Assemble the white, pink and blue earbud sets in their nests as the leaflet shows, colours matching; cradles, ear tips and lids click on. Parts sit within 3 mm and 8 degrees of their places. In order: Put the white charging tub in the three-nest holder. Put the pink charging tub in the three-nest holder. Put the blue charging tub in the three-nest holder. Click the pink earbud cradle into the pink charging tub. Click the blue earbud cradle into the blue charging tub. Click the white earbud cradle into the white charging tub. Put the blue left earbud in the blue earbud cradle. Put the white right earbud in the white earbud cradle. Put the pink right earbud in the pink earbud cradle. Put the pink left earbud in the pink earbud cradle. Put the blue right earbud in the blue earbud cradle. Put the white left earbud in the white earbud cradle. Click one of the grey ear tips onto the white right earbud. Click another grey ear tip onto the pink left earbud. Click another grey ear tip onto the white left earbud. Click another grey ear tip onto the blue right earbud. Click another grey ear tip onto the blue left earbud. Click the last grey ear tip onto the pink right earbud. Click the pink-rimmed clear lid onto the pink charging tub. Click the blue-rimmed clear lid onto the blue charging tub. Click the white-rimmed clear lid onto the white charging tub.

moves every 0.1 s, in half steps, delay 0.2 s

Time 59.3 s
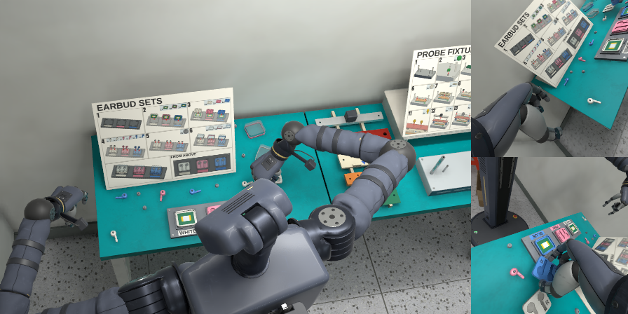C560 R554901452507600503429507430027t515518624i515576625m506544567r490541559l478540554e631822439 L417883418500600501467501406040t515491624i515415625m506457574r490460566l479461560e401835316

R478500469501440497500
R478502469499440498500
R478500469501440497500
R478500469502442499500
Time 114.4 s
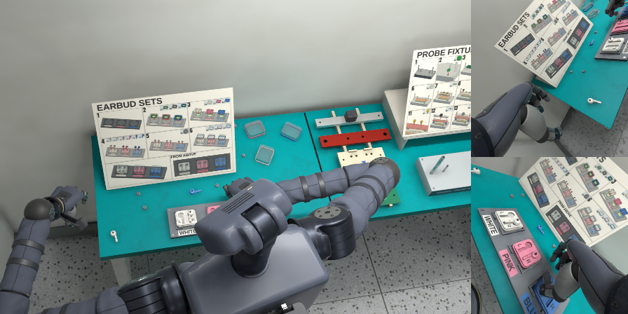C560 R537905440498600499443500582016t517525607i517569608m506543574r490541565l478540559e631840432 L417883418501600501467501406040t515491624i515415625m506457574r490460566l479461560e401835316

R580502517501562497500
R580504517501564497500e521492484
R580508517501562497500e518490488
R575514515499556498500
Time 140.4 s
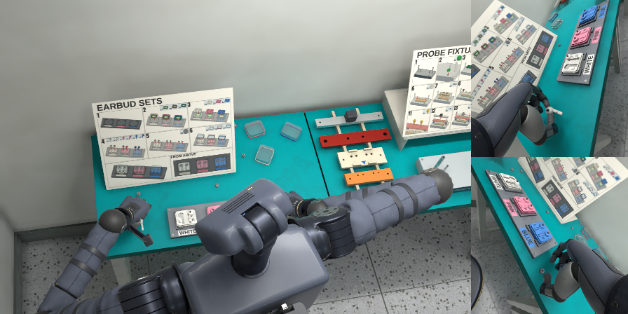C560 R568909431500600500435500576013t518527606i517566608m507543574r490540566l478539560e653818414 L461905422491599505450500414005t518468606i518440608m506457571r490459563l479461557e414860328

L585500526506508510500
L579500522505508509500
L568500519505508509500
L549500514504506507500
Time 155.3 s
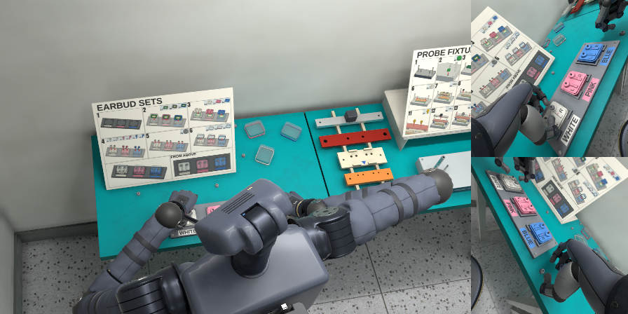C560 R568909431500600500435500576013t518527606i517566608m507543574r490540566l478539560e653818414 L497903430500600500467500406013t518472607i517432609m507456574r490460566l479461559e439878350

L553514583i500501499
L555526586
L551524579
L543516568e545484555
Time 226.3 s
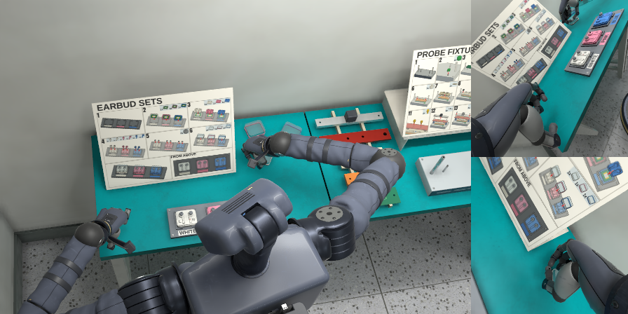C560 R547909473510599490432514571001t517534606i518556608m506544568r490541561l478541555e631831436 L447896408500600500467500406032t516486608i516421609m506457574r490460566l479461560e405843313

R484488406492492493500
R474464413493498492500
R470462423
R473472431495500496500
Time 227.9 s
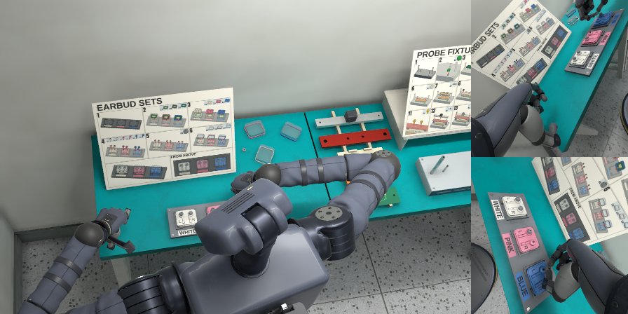C560 R539903440519597482430526566001t517534606i518556608m506544568r490541561l478541555e627836437 L447896408500600500467500406032t516486608i516421609m506457574r490460566l479461560e405843313

R498514501
R501508497
R503502496
R503500498
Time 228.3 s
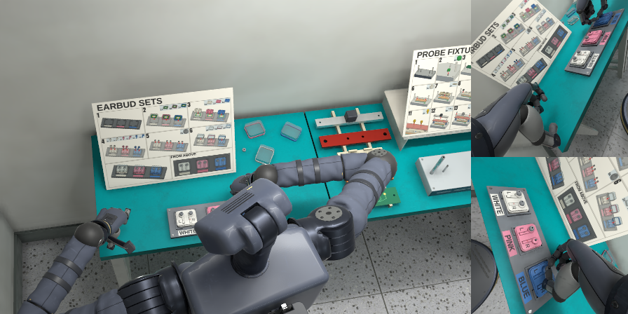C560 R539907440521596480430529565001t517534606i518556608m506544568r490541561l478541555e626836438 L447896408500600500467500406032t516486608i516421609m506457574r490460566l479461560e405843313

R503500498501500502500
R503500498510500510500
R503500498519500521500
R503500496521500525500
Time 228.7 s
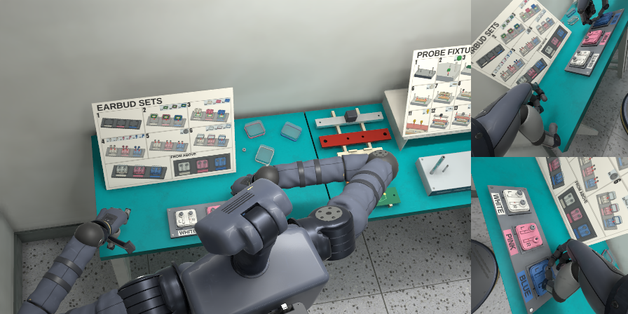C560 R540907440519596482430527566001t517534606i518556608m506544568r490541561l478541555e627836437 L447896408500600500467500406032t516486608i516421609m506457574r490460566l479461560e405843313

R501500497519500521500
R500504500511500512500
R500506500
hold
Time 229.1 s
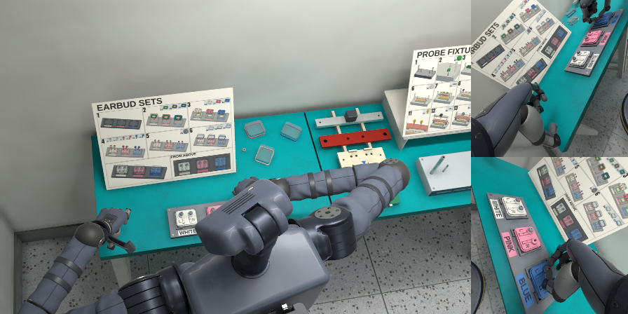C560 R540907440503600496427505568001t517534606i518556608m506544568r490541561l478541555e634837431 L447896408500600500467500406032t516486608i516421609m506457574r490460566l479461560e405843313

hold
hold
R500502500
hold
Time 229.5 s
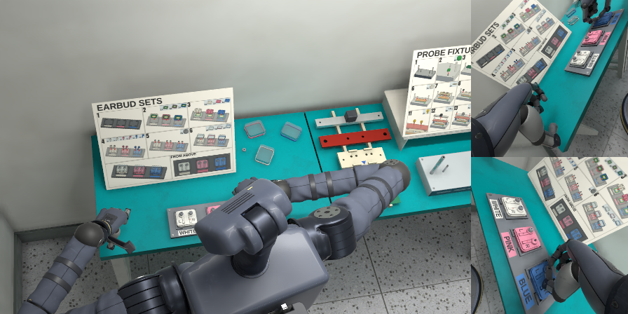C560 R540908440503600497427505568001t517534606i518556608m506544568r490541561l478541555e634837431 L447896408500600500467500406032t516486608i516421609m506457574r490460566l479461560e405843313

hold
hold
R500500500t500501500i500499499
R500498500t500499500i500499500
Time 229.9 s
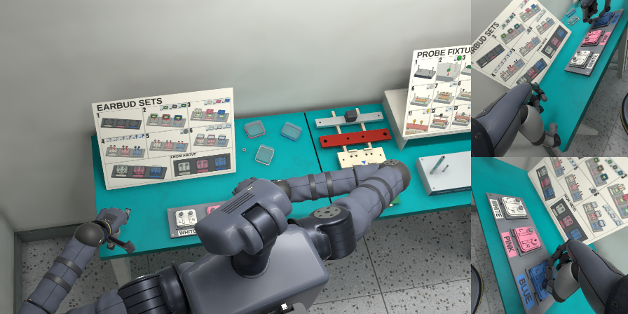C560 R540908440503600496427505568001t517534606i518556608m506544568r490541561l478541555e634837431 L447896408500600500467500406032t516486608i516421609m506457574r490460566l479461560e405843313

R500494500t500498500i500502500
R500490500t500497500i500503500
R503488498t500497500i499506500m500500501r500500501l500500501
R506490494503500501500t500499500i499505500m500500502r500500502l500499502
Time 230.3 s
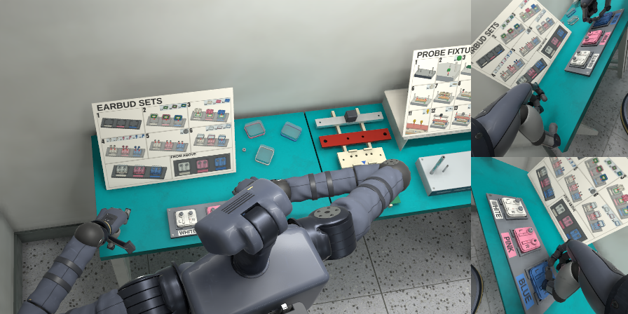C560 R540907440503600496427505568003t517533606i519557608m506544568r490541561l478541555e634837431 L447896408500600500467500406032t516486608i516421609m506457574r490460566l479461560e405843313

R514494488505500504500m500499503l500499503
R520498482506500506500m500499503r500500502l501499503
R515504487m500500502r500500502
R506508494m500500502r500500502
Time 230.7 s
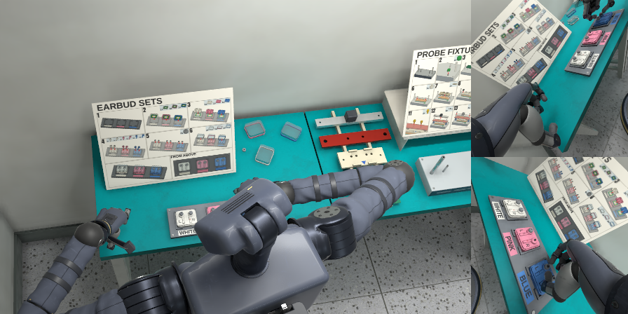C560 R542905438501600499427502568007t517531606i518563608m506543571r490541563l478540558e636835429 L447896408500600500467500406032t516486608i516421609m506457574r490460566l479461560e405843313

R498512501
R498512501m500501502r500499501
hold
hold
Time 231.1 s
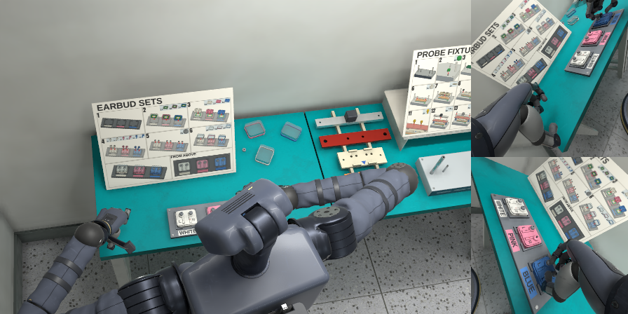C560 R543907437500600500427500568006t517531606i518562607m506543573r490541565l479539559e638835427 L447896408500600500467500406032t516486608i516421609m506457574r490460566l479461560e405843313

hold
R502496499
R503486501
R513486511499504498500i500501501
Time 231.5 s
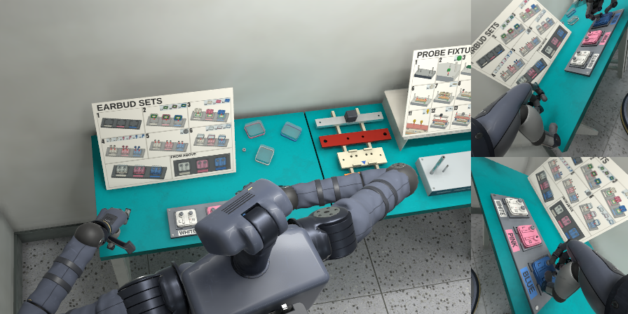C560 R543906437500600500427500568007t517531606i518563607m506544574r490540566l479539559e638835427 L447896408500600500467500406032t516486608i516421609m506457574r490460566l479461560e405843313

R525494525496508497500i500500501
R536498548494514494500i500499500
R539498570493520492500i500499499
R530500586492524493500
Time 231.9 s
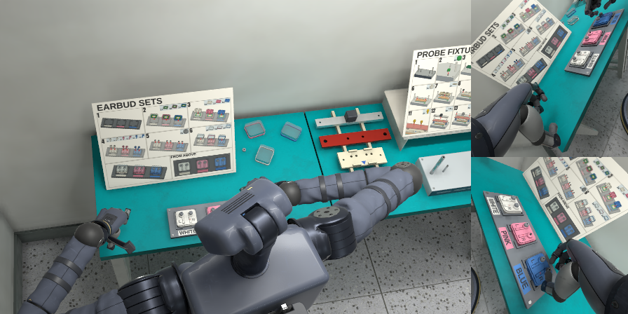C560 R548904442503600497431504573007t517531606i518563609m506544574r490540566l479539559e641831426 L447896408500600500467500406032t516486608i516421609m506457574r490460566l479461560e405843313

R514500595489524492500e481488527
R497500598489522492500
R484500598491522491500
R476508596492524493500
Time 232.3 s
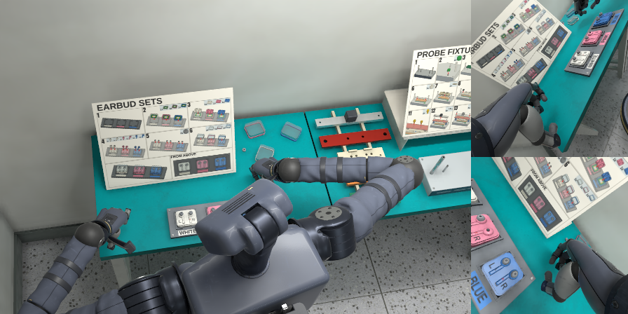C560 R552904462507599489445513583007t517531606i518562608m506544574r490540566l479539559e638829431 L447896408500600500467500406032t516486608i516421609m506457574r490460566l479461560e405843313

R469516593490524494500
R467514585490522494500
R468510573493520495500
R476512552496514497500
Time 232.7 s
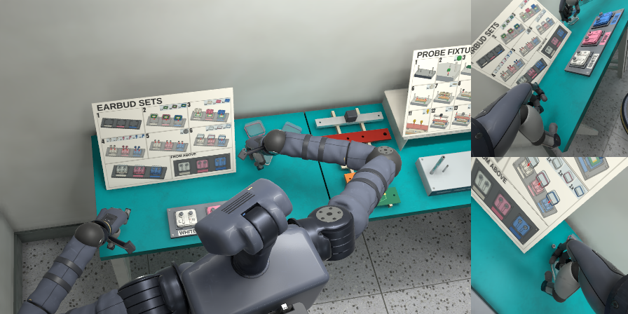C560 R547907480509598480460522589007t517531606i518562608m506544574r490540566l479539559e628832438 L447896408500600500467500406032t516486608i516421609m506457574r490460566l479461560e405843313

R484518532497508499500
R493520516
R497520504
R502518499
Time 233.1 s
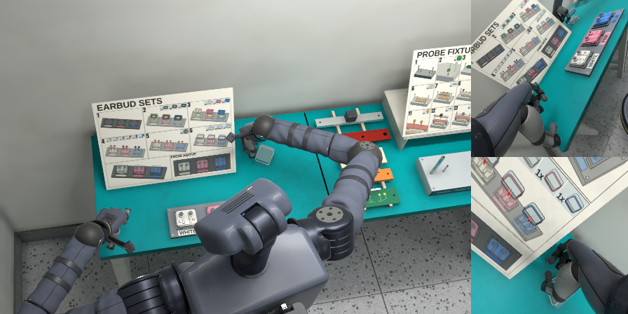C560 R542910490508596475468526591007t517531606i518562608m506544574r490540566l479539559e616836444 L447896408500600500467500406032t516486608i516421609m506457574r490460566l479461560e405843313

R502512499
R500508500e497496504
R500506500
R500504500
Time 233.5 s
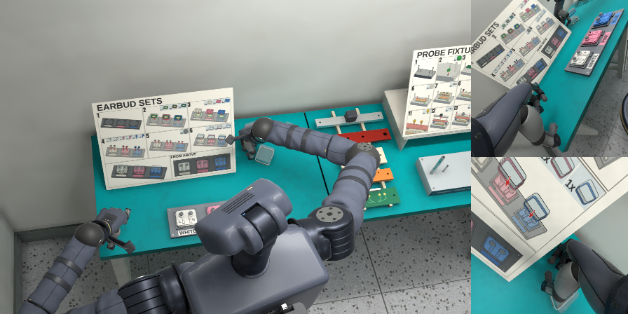C560 R542913490509597475468526591007t517531606i518562608m506544574r490540566l479539559e615838444 L447896408500600500467500406032t516486608i516421609m506457574r490460566l479461560e405843313

Ri500501501
hold
hold
R501502493i499502502
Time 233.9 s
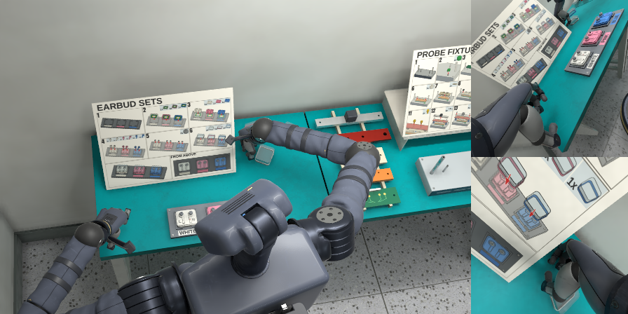C560 R542914490508597476468526591007t517531606i518562607m506544574r490540566l479539559e615837444 L447896408500600500467500406032t516486608i516421609m506457574r490460566l479461560e405843313

R502502487
R503502485
R505504484
R505504484
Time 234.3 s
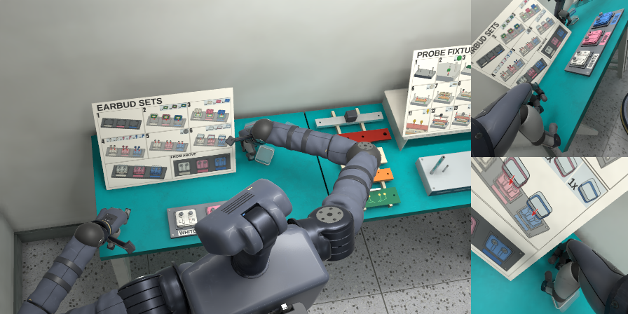C560 R542913489508597476468525591008t517531606i518563608m506544574r490540566l479539559e616837444 L447896408500600500467500406032t516486608i516421609m506457574r490460566l479461560e405843313

R506504485
R503502489
R502498495
R501490497i500499500
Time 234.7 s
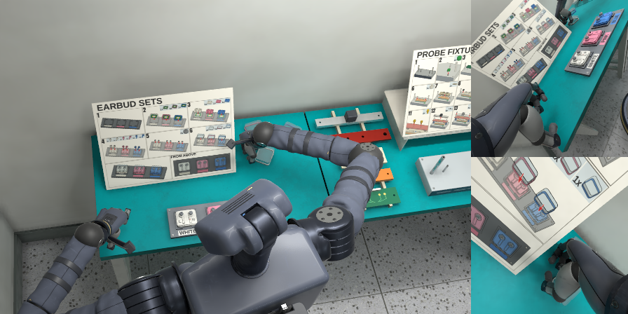C560 R543913486508597476468525591007t517531606i518563608m506544574r490540566l479539559e617837443 L447896408500600500467500406032t516486608i516421609m506457574r490460566l479461560e405843313

R502482499502500499500
R502480508511502503500i500499499
R503484514520502507500
R503492514525500509500
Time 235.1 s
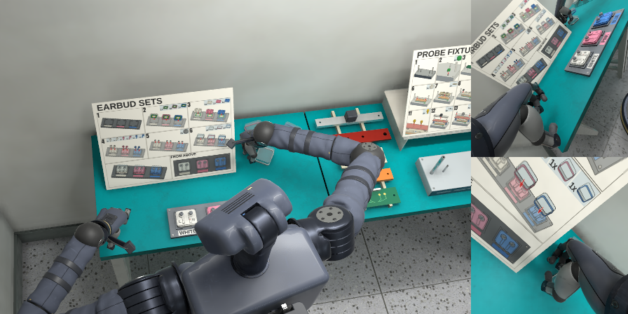C560 R543911486508597477468524592007t517531606i518563609m506544574r490540566l479539559e618836443 L447896408500600500467500406032t516486608i516421609m506457574r490460566l479461560e405843313

R502498512525500509500
R502502512520500507500
R500502509515500506500
hold
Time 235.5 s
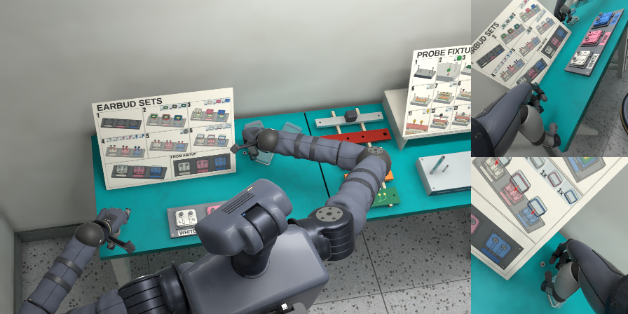C560 R543909490502600496468504595007t517531606i518563608m506544574r490540566l479539559e623837440 L447896408500600500467500406032t516486608i516421609m506457574r490460566l479461560e405843313

hold
hold
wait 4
R495502503498500505500t500496500i500504500
R490506503497500511500
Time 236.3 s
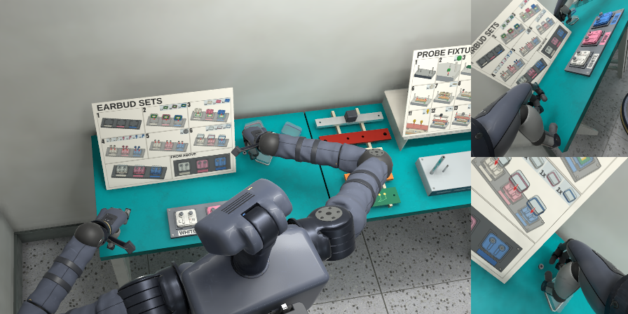C560 R543909491501600500468501595007t517531606i518563608m506544574r490540566l479539559e623837439 L447896408500600500467500406032t516486608i516421609m506457574r490460566l479461560e405843313

R489516501497500511500
R492524502496500509500
R494526501
R498524501
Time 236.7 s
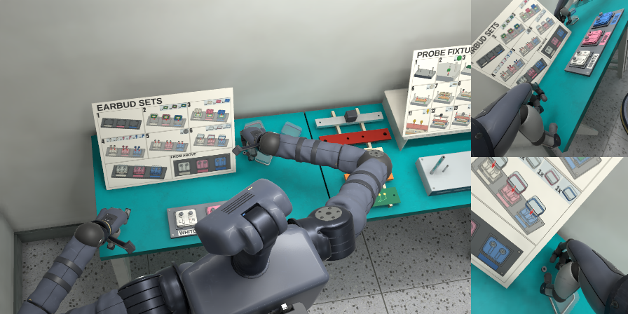C560 R541912492494600498468500595013t517527606i518566608m506544574r490540566l479539559e623838439 L447896408500600500467500406032t516486608i516421609m506457574r490460566l479461560e405843313

R500518500
R502512499501500502500
hold
hold
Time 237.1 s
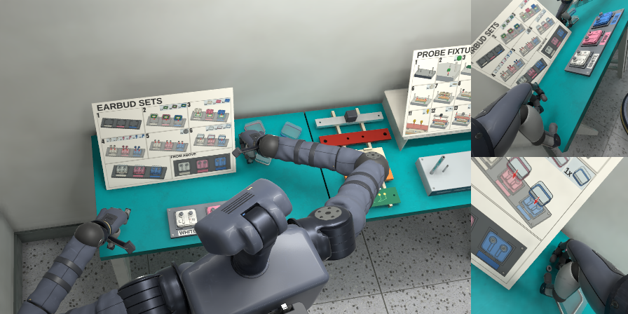C560 R540917492492600497468500595013t517527606i518567608m506544574r490540566l479539559e622841438 L447896408500600500467500406032t516486608i516421609m506457574r490460566l479461560e405843313

Rt500504500i500496500
R500500500t500505500i500495500
hold
Ri500495500
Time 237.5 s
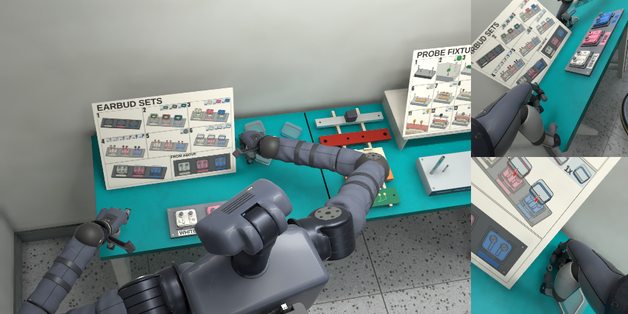C560 R541917492492600497468500595010t517529606i518565608m506544574r490540566l479539559e622841438 L447896408500600500467500406032t516486608i516421609m506457574r490460566l479461560e405843313

Ri500495500
Rt500501500
Rt500503500i500497500
Rt500504500
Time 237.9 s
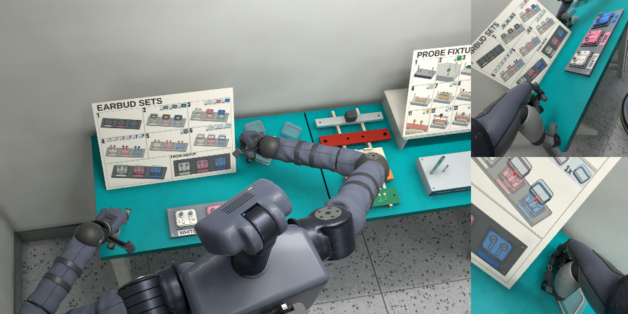C560 R541917492492600497468500595004t517532606i518559608m506544574r490540566l479539559e622841438 L447896408500600500467500406032t516486608i516421609m506457574r490460566l479461560e405843313

Rt500500499i500499500
Rm500500498r500500499l500500499
Ri500499499r500501498
Ri500498499m500500498l500500498
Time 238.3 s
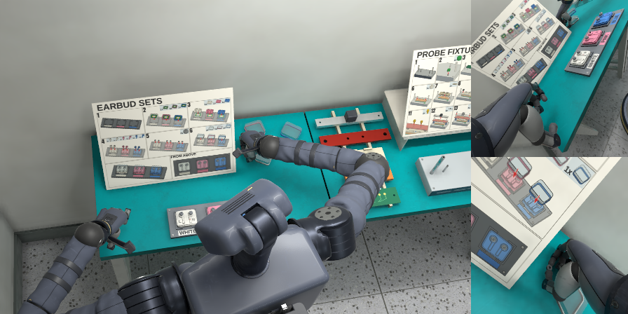C560 R541916492492600497468500595003t517533606i518558608m506544574r490540566l479539559e622841438 L447896408500600500467500406032t516486608i516421609m506457574r490460566l479461560e405843313

hold
Rt500501500
hold
Rm500500499
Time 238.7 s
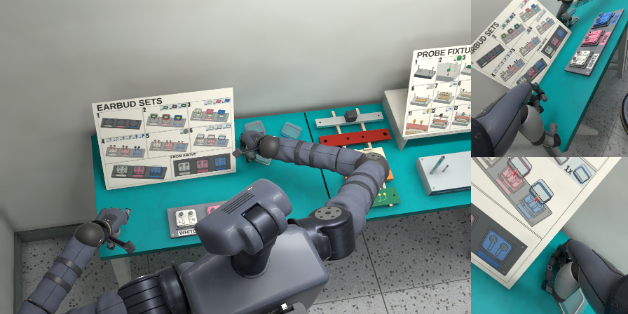C560 R541917492492600497468500595003t517533606i518557607m507544572r490541564l479539557e622841438 L447896408500600500467500406032t516486608i516421609m506457574r490460566l479461560e405843313

hold
hold
R500494500
R501484497501498497500
R506470490502496492500e507480505
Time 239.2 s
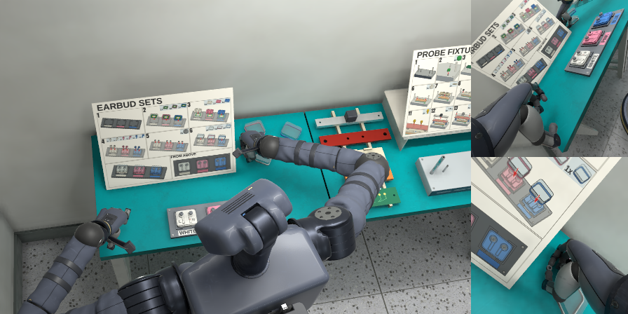C560 R541916492492600497468500595003t517533606i518557608m507544571r490541564l479539557e622841438 L447896408500600500467500406032t516486608i516421609m506457574r490460566l479461560e405843313

R514464481505494484500e512474505
R522472469512488473500
R529488458516482463500
R533496452519478457500
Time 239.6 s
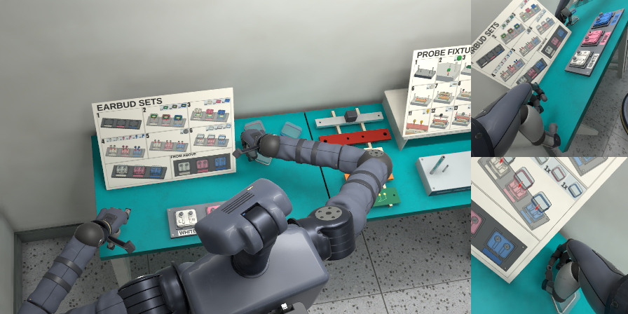C560 R543910489501600500464500593003t517533606i518557608m507544571r490541564l479539557e624837439 L447896408500600500467500406032t516486608i516421609m506457574r490460566l479461560e405843313

R533500449521476456500
R533502449524472457500
R534504451528470459500
R534506451529466461500e509504491
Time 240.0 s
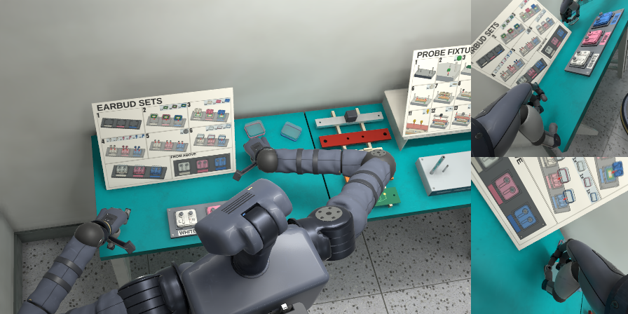C560 R551909479530594518449500586003t517533606i518557608m507544571r490541564l479539557e626837438 L447896408500600500467500406032t516486608i516421609m506457574r490460566l479461560e405843313

R533506452530464463500e510504490
R530510460531466469500
R526514465529468474500
R518514474521474481500
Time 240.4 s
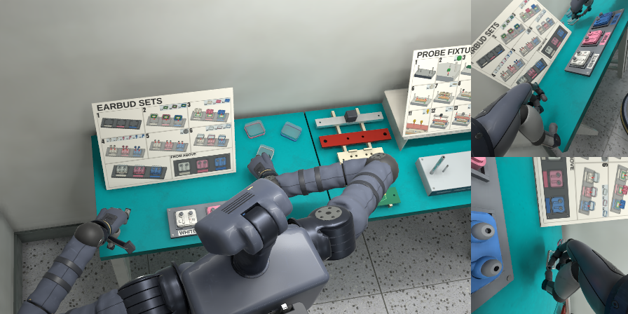C560 R559909470546575548428500569003t517533606i518557608m507544571r490541564l479539557e628839435 L447896408500600500467500406032t516486608i516421609m506457574r490460566l479461560e405843313

R512512484514484488500
R506514494508492493500
R502516499
R500514500
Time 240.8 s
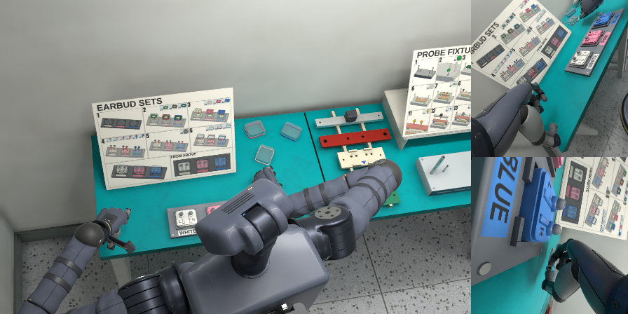C560 R563912465545560566418500557003t517533606i518557608m507544571r490541564l479539557e630841433 L447896408500600500467500406032t516486608i516421609m506457574r490460566l479461560e405843313

R499510498
R499506498
hold
hold
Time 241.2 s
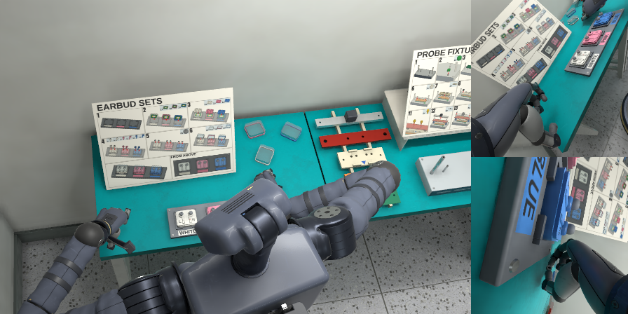C560 R563914465545560566417500556003t517533606i518557608m507544571r490541564l479539557e629842432 L447896408500600500467500406032t516486608i516421609m506457574r490460566l479461560e405843313

hold
hold
Ri500499500
Ri500499500
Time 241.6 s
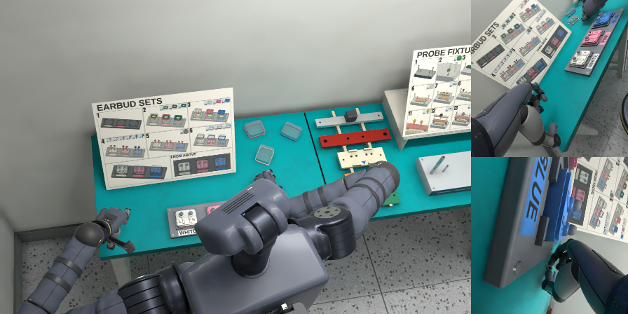C560 R563914465545560566417500556003t517533606i518557608m507544571r490541564l479539557e629842432 L447896408500600500467500406032t516486608i516421609m506457574r490460566l479461560e405843313

Rt500498500i500502500
Rt500496502i500503500
Rt500495501i500504499
Rt500495500i499507500m500500501r500500501l500500501
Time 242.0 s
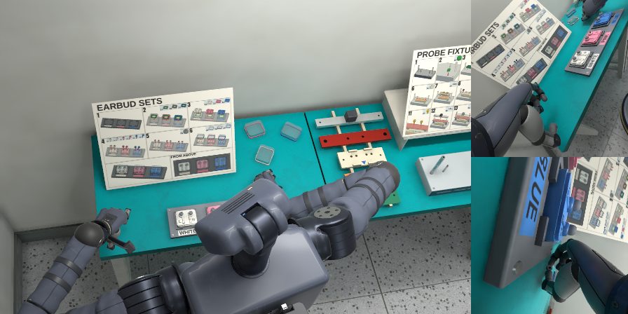C560 R563914465545560566417500556004t517532606i518558608m507544571r490541564l479539557e629842432 L447896408500600500467500406032t516486608i516421609m506457574r490460566l479461560e405843313

Rt500497499i499506500m500500502
Rt500499499r500500502l500500502
Rm500500502
hold
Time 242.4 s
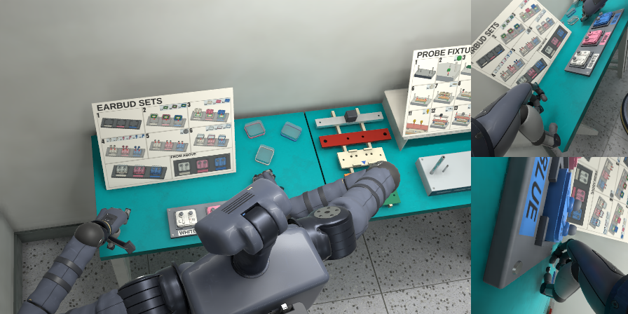C560 R563914465545560566417500556013t517527607i518565608m507544572r490541564l478539558e629842432 L447896408500600500467500406032t516486608i516421609m506457574r490460566l479461560e405843313

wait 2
R501498502495500503500
R501498502489500509500
R501496502478500514500
R503496501469500522500
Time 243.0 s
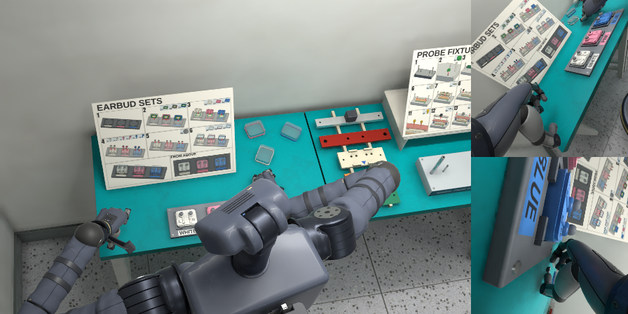C560 R563914465545561565417501556013t517527606i517566608m507544574r490541566l478539559e630842432 L447896408500600500467500406032t516486608i516421609m506457574r490460566l479461560e405843313

R501494502462500526500
R503496501458500528500
R501496502457500529500e533448489
R502498503455500530500
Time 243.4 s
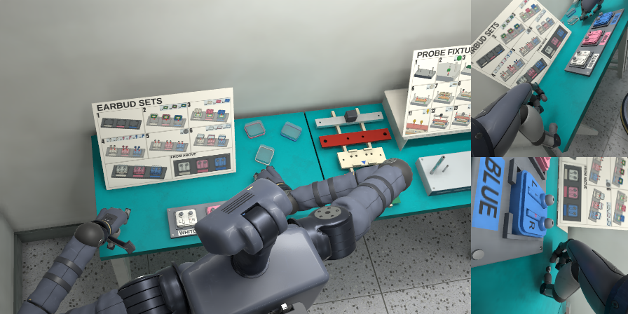C560 R562914465532582546417501556013t517527606i517566608m507544574r490541566l478539559e638831430 L447896408500600500467500406032t516486608i516421609m506457574r490460566l479461560e405843313

R502500503455500530500
R503502501455500530500
R500500500460500527500
R500498500469500522500e499470510
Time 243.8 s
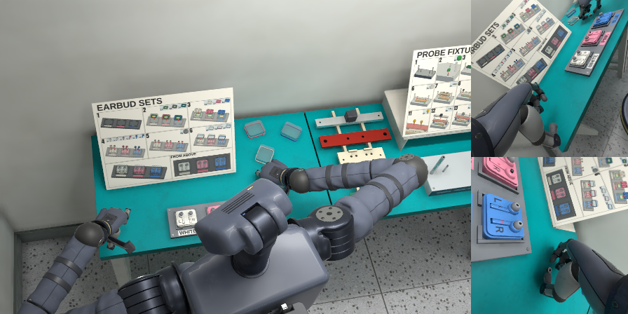C560 R562915464512598516417501556013t517527606i517566608m507544574r490541566l478539559e643823428 L447896408500600500467500406032t516486608i516421609m506457574r490460566l479461560e405843313

R500500500474500519500
R498502501475500516500
R497502495478500514500
R498500497485500511500
